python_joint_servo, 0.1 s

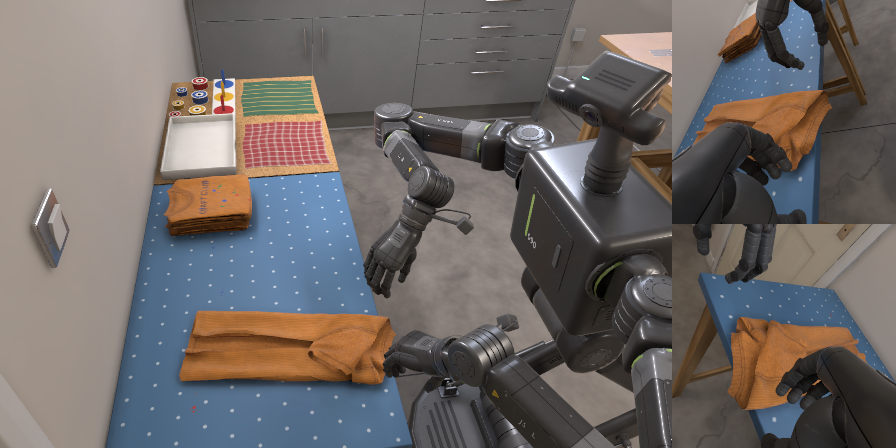R joints 85 45 -80 139 55 -77 58, 363 -64 896, 0 -1 -100, 80 60 0, 39, tips 15 20 124, 21 74 126, 4 74 125, -13 75 121, -28 76 109. L joints 90 67 -84 133 84 -55 7, 372 155 897, 0 0 -100, -51 86 0, 40, tips 14 -20 124, 21 -74 125, 4 -75 125, -12 -75 122, -28 -76 110. Torso joints 222. Base. Camera 614 644 1714, -13 -74 -66, -99 16 2
right.servo_j([1.489, 0.778, -1.392, 2.427, 0.967, -1.351, 1.015])
right.gripper.move(0.039)
right.move_thumb(0.015, 0.020, 0.124)
right.move_index(0.021, 0.074, 0.126)
right.move_middle(0.004, 0.074, 0.125)
right.move_ring(-0.013, 0.075, 0.121)
right.move_little(-0.028, 0.076, 0.109)
left.servo_j([1.568, 1.177, -1.460, 2.315, 1.470, -0.963, 0.121])
left.gripper.move(0.040)
left.move_thumb(0.014, -0.020, 0.124)
left.move_index(0.021, -0.074, 0.125)
left.move_middle(0.004, -0.075, 0.125)
left.move_ring(-0.012, -0.075, 0.122)
left.move_little(-0.028, -0.076, 0.110)
torso.move(0.222)
base.move(0.000, 0.000, 0.000)

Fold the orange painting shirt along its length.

right.servo_j([1.486, 0.775, -1.393, 2.433, 0.952, -1.358, 1.029])
right.gripper.move(0.040)
right.move_index(0.021, 0.075, 0.126)
right.move_middle(0.004, 0.075, 0.125)
right.move_ring(-0.013, 0.074, 0.121)
left.servo_j([1.568, 1.174, -1.460, 2.316, 1.461, -0.964, 0.137])
left.move_thumb(0.015, -0.020, 0.124)
left.move_middle(0.004, -0.075, 0.126)
